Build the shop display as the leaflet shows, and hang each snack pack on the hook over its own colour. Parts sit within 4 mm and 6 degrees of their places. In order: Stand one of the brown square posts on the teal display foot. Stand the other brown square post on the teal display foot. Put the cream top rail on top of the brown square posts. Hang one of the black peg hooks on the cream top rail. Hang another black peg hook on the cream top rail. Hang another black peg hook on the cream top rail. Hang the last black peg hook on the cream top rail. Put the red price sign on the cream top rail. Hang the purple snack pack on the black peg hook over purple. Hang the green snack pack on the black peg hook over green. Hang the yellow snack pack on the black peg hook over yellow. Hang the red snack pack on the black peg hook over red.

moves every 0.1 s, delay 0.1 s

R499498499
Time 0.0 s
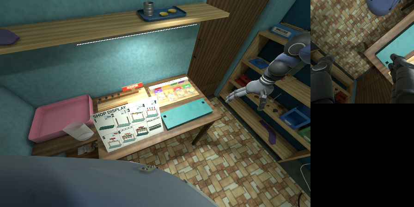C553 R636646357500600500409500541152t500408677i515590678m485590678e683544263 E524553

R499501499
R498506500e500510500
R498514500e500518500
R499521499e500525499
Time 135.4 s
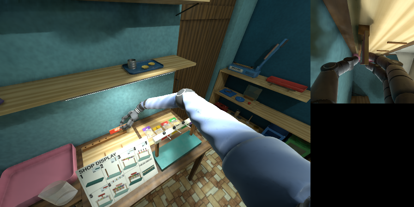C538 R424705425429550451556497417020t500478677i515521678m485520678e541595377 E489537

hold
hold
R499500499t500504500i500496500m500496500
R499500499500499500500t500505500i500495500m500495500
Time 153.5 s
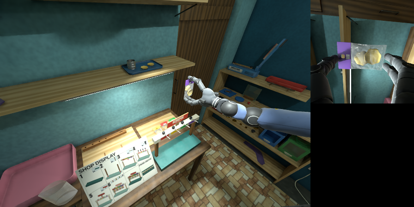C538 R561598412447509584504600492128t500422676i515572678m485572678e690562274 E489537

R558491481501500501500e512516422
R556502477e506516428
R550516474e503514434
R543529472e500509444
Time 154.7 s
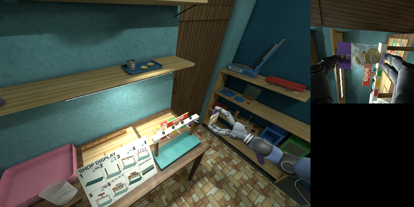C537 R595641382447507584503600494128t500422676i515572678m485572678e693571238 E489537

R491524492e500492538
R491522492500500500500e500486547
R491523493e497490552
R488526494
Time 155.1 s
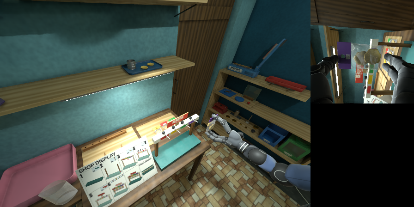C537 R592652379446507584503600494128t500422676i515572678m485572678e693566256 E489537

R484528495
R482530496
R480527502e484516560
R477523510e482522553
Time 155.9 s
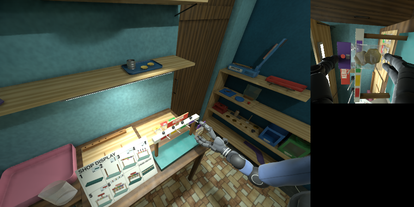C538 R578670384446506584503600495128t500422676i515572678m485572678e684576292 E489537

R497499502e500504498
R498498501e501501497
Re501501497
R499499499
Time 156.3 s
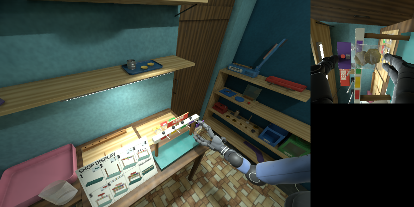C538 R577669385447506584503600494128t500422676i515572678m485572678e684577291 E489537

Rt500509502i500494501m500494501
hold
hold
R497500505501500500500
R495502511501501500500e496510506
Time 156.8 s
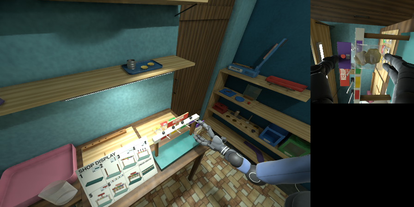C537 R577669386447506584503600495128t500422676i515572678m485572678e684577292 E489537

R492503513e496513504
R492503512e497510503
R492502513e496507507
R492503513e495507509
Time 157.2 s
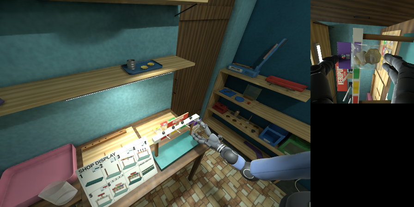C538 R574672392447506585503600495128t500422677i515572678m485572678e682582294 E489537

R491504511
R492504509
R495502505
R498500501
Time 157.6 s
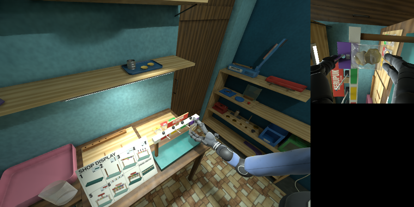C538 R572674397447506585503600495128t500422677i515572678m485572678e680585298 E489537

hold
hold
Rt500505501i500497500m500497500
Rt500499500i500500501m500500501
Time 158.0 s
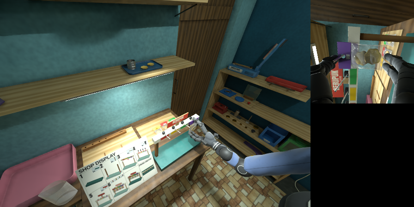C538 R572674397447506585503600495128t500422676i515572678m485572678e680585298 E489537

Rt500498500i500501500m500501500
Rt500497500i500503500m500503500
Rt500496500i500504500m500504500
Rt500494500i500508500m500509500
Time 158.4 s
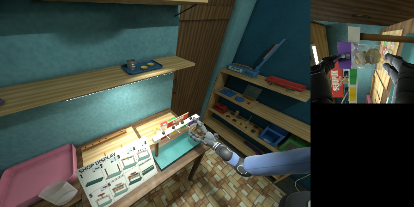C538 R572674397447506585503600495135t500418676i515575678m485575678e680585298 E489537

Rt500489500i500514500m500515500
Ri500513500
Rt500495500m500507500
Ri500502500
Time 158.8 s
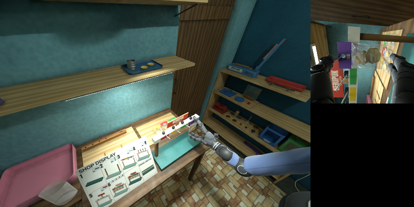C538 R572674397447506585503600495152t500407676i515591678m485590678e680585298 E489537

R500498498
R502498495
R505498490
R509498483
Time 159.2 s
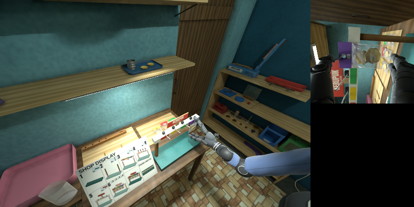C538 R573674395447506585503600495152t500407676i515590678m485590678e681584296 E489537

R512498477
R515497473
R518500480
R521509494
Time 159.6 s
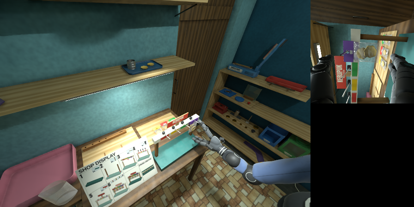C537 R580674386447506585503600495152t500407676i515590678m485590678e684581290 E489537

R524519512
R529527526e493509515
R534531534
R536532540
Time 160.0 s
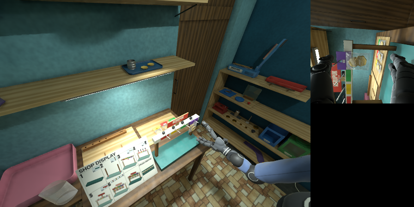C538 R592685395447505584503600495152t500407676i515590678m485590678e682584294 E489537

R535532541
R534530544
R532529546e481525526
R531529548e478528528
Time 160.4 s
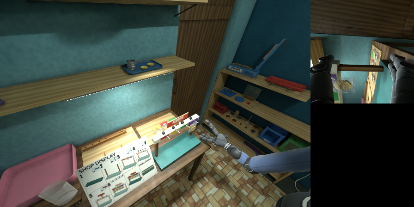C538 R607699414446505584503600495152t500407676i515590678m485590678e675594304 E489537

R529527550497501498500e479524525
R528525551492502495500e484511521
R527523553488502492500
R525521555485502490500
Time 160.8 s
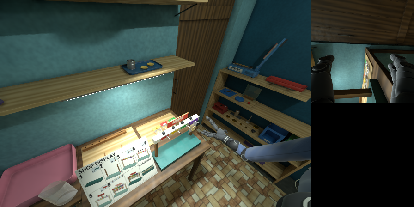C538 R619711436447515583508599487152t500407676i515590678m485590678e668599313 E489537

R522519557483502489500
R518517560482502488500
R511515562482501488500e473491540
R503511564481501487500e466492547
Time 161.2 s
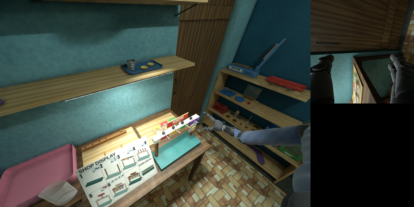C538 R628720461451541577521591465152t500407676i515591678m485590678e660597326 E489537

R490504560481502487500e464489546
R475496550482502487500e463482545
R459488534482501488500e467476541
R448482517482501488500e472470535
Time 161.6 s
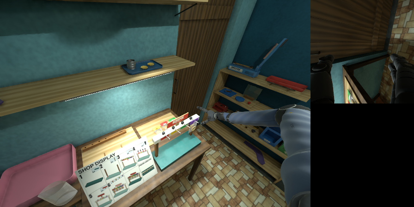C538 R619721482460566564534575444152t500408676i515591678m485590678e647589342 E489537

R441479504481501487500e470465534
R438478492481501487500
R436478484480500487500
R437480478480500487500e459477534
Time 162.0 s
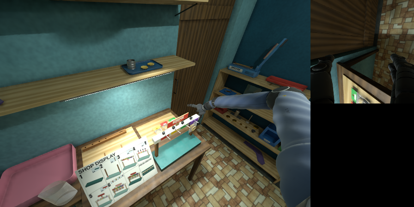C538 R595714480473585544544552427152t500407676i515591678m485590678e637573354 E489537

R437481474480500487500
R439484469480500487500
R439486467481500488500
R440490465482500489500
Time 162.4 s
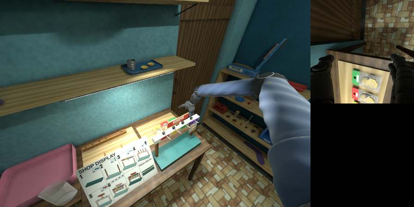C538 R570708468488597520549524416152t500407676i515591678m485590678e620564366 E489537

R445495465484499489500
R452503468486499491500e446511522
R464510475489500493500e455520516
R480516484493500496500
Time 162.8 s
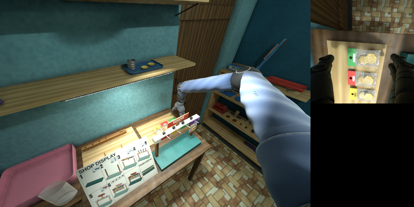C538 R552709456500600502551502414152t500407676i515591678m485590678e602565374 E489537

R491515492496499498500
R498510495
R498503497499500499500
R499499498
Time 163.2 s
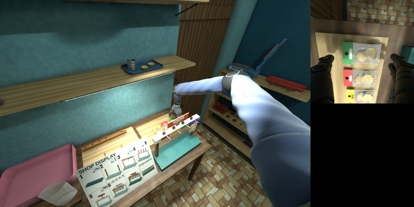C538 R549714454502600498551497414152t500407676i515591678m485590678e596569375 E489537

hold
hold
hold
R498507498t500505500i500495500m500495500
R497516498500500501500
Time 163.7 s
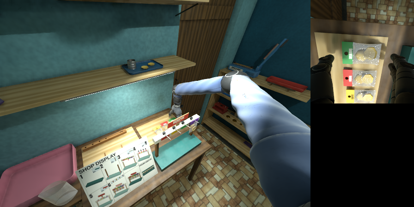C538 R549714454502600498551497414152t500408676i515590678m485590678e596570376 E489537

R497520498t500505500i500496500m500496500
R498517498t500504500i500496500m500496500
R498509498t500504500i500496500m500496500
Rt500504500i500496500m500496500
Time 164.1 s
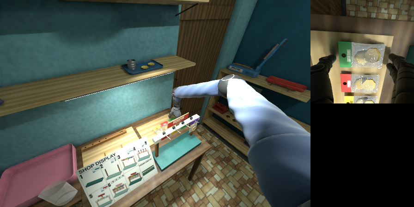C538 R548723453501600497551497414146t500415677i515583679m485583679e594575376 E489537

Rt500504500i500497499m500497499
Rt500503500i500497500m500497500
R500499499t500503500i500496500m500496500
Rt500503500i500496500m500495500
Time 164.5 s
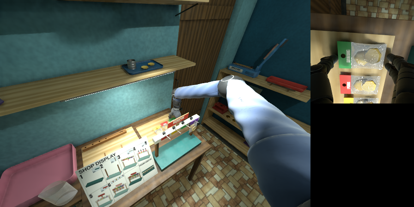C538 R549723453501600498551497414137t500419677i515579678m485579678e594575376 E489537

Rt500503500i500496500
Rt500504500i500496500m500496500
Rt500504500i500496500m500496500
Rt500499500i500496500m500501500
Rt500502501i500499500m500499500
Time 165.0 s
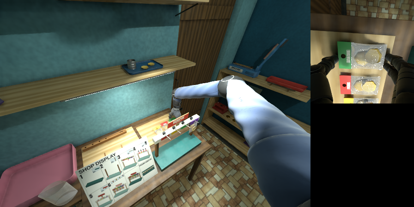C538 R549723453501600498551498414130t500421676i515573678m485574678e594575376 E489537

Rt500506502i500498501m500497501
R499496499t500509502i500497501m500494501
R499487498i500495501
R500474498501500500500t500508501i500493501m500493501
R501458499504500502500
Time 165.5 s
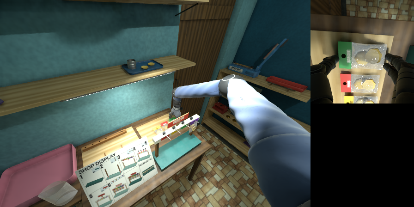C538 R549718453501600499551498414128t500423677i515574678m485573678e597572375 E489537

R503447498507500505500t500507501
R507440497510500507500
R510436497512499509500e560469473
R512436497514500510500e562472467
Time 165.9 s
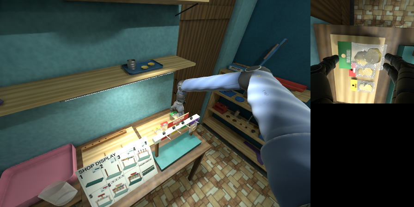C538 R551694453492599513551515415128t500423677i515573678m485573678e619557367 E489537

R514436496515500511500
R516438494515500511500
R518440493516500511500
R519441492516499511500
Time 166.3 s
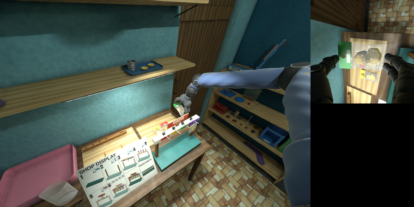C538 R557669453478591535547541422128t500423677i515573678m485573678e646551348 E489537

R520442489516499511500e555499445
R521443487517499512500e553504440
R522445484517499512500e550509437
R524446481517499512500e547512433
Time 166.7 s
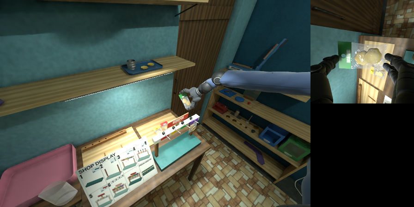C538 R566644448465576555539565435128t500423677i515573678m485573678e668550323 E489537

R524448478518499512500
R525452473518499511500
R527454468518500511500
R526459463517499511500
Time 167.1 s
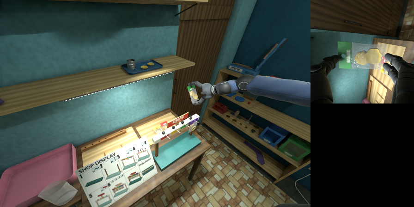C538 R577622438455553572528585454128t500423677i515573678m485573678e684556294 E489537

R525465457517499511500
R524472451517499511500
R522484444517499511500e514518419
R518496439516499510500e508516425
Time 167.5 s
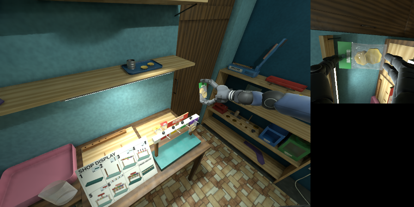C538 R587610419449528581515596476128t500423677i515573678m485573678e693564261 E489537

R512509438515499510500e504512435
R505521438513499509500e501507449
R499530442509499506500e499505463
R494537446505499503500e498502476
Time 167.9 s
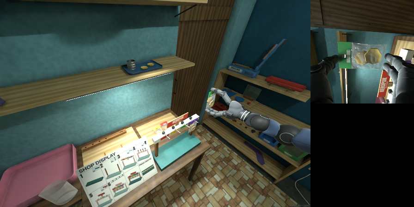C537 R590617394447509584505600493128t500423677i515573678m485573678e693567239 E489537

R489542451e499501487
R485546456501500501500e500501503
R481549460
R481545468e500498540
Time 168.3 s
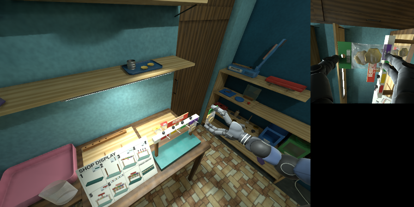C537 R585635375447506584503600495128t500423677i515573678m485573678e694568240 E489537

R484535479e499493552
R486527487e497493555
R486524489
R487522489
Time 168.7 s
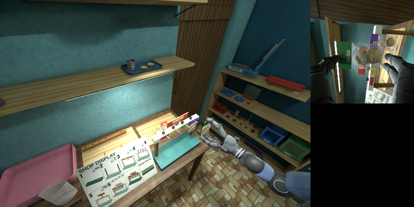C537 R579649368446506584503600495128t500423677i515573678m485573678e693566261 E489537

R484525490
R480529493
R477532495
R475529502
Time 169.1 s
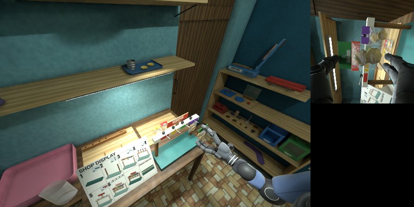C537 R571661365446506584503600495128t500423677i515573678m485573678e686573287 E489537

R473524511e478529548
R473517517e481526535
R479509517e489518518
R486503515e497508505
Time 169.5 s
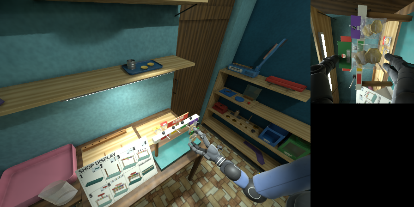C538 R562669371446505584502600495128t500423677i515573678m485573678e678583302 E489537

R492500509e501504497
R496498504e503500495
Re503500494
hold
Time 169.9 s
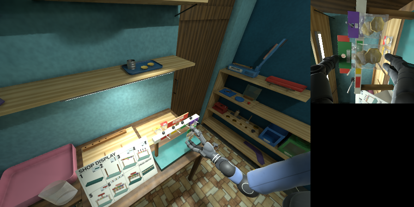C538 R560669374446506584503600495128t500423677i515573678m485573678e678585302 E489537

hold
hold
R496501505501501499500e501505497
R494502510e499509498
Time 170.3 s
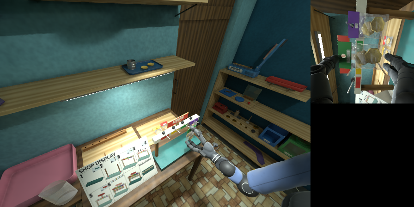C538 R559669375447506584503600495128t500423677i515573678m485573678e678586301 E489537

R492503512e498510499
R492503513500501500500e498510499
R491503513
R491503512
